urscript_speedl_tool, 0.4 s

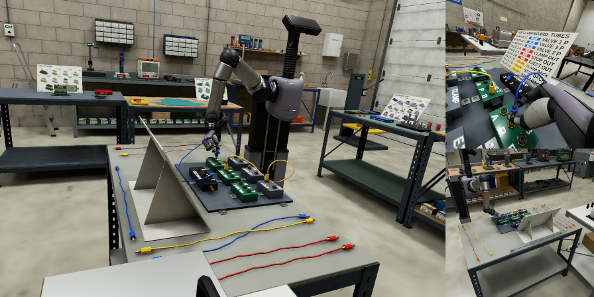R 5 414 1322, 49 75 -44, -61 -7 -79, 3, tips 13 28 104, 13 50 106, 5 37 54, -8 35 48. Base. Camera 503, 2 29 96, 100 -8 0

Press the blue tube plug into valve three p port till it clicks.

speedl(in_tool([-0.012, -0.003, 0.014, 0.00, -0.08, -0.01]), a=5)
rq_move(255)
set_thumb([0.000, 0.000, 0.000])
set_index([0.000, 0.000, 0.000])
set_middle([0.000, 0.000, 0.000])
set_ring([0.000, 0.000, 0.000])
set_base([0.000, 0.000, 0.000])
